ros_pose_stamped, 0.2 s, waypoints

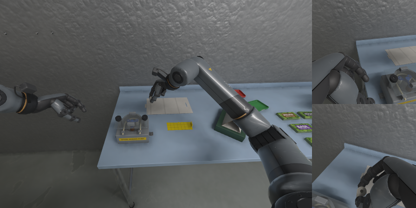R 604 -124 1048, 3 48 -88, 98 -21 -8, 4, tips 17 33 123, 25 62 124, 6 45 63, -14 43 56. L 544 177 1070, -12 -55 -82, -99 10 8, 19, tips 17 -21 123, 26 -71 125, 6 -44 75, -13 -40 67. Base. Head -14 39. Camera 133 -22 1405, 75 -19 -63, -25 -97 0
right_pose: {position: {x: 0.6042, y: -0.1244, z: 1.0481}, orientation: {x: -0.759, y: -0.602, z: -0.166, w: 0.184}}
right_gripper: {position: 0.0044}
right_thumb: {thumb_x: 0.0172, thumb_y: 0.0325, thumb_z: 0.1229}
right_index: {index_x: 0.0249, index_y: 0.0619, index_z: 0.1242}
right_middle: {middle_x: 0.0056, middle_y: 0.0450, middle_z: 0.0633}
right_ring: {ring_x: -0.0136, ring_y: 0.0431, ring_z: 0.0561}
left_pose: {position: {x: 0.5444, y: 0.1773, z: 1.0700}, orientation: {x: 0.650, y: -0.699, z: 0.169, w: 0.245}}
left_gripper: {position: 0.0193}
left_thumb: {thumb_x: 0.0167, thumb_y: -0.0214, thumb_z: 0.1233}
left_index: {index_x: 0.0257, index_y: -0.0707, index_z: 0.1246}
left_middle: {middle_x: 0.0056, middle_y: -0.0438, middle_z: 0.0751}
left_ring: {ring_x: -0.0131, ring_y: -0.0402, ring_z: 0.0666}
base: {forward: 0.0000, left: 0.0000, turn_left: 0.000}
head: {pan: -0.248, tilt: 0.682}

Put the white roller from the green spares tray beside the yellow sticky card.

right_pose: {position: {x: 0.6046, y: -0.1229, z: 1.0481}, orientation: {x: -0.759, y: -0.602, z: -0.165, w: 0.183}}
right_gripper: {position: 0.0000}
right_thumb: {thumb_x: 0.0207, thumb_y: 0.0446, thumb_z: 0.1194}
right_index: {index_x: 0.0239, index_y: 0.0503, index_z: 0.1203}
right_middle: {middle_x: 0.0056, middle_y: 0.0450, middle_z: 0.0632}
right_ring: {ring_x: -0.0134, ring_y: 0.0426, ring_z: 0.0565}
left_pose: {position: {x: 0.5450, y: 0.1792, z: 1.0699}, orientation: {x: 0.650, y: -0.699, z: 0.169, w: 0.245}}
left_gripper: {position: 0.0198}
left_thumb: {thumb_x: 0.0166, thumb_y: -0.0210, thumb_z: 0.1235}
left_index: {index_x: 0.0258, index_y: -0.0708, index_z: 0.1246}
left_middle: {middle_x: 0.0056, middle_y: -0.0438, middle_z: 0.0747}
left_ring: {ring_x: -0.0130, ring_y: -0.0402, ring_z: 0.0658}
base: {forward: -0.0047, left: 0.0001, turn_left: -0.053}
head: {pan: -0.247, tilt: 0.682}
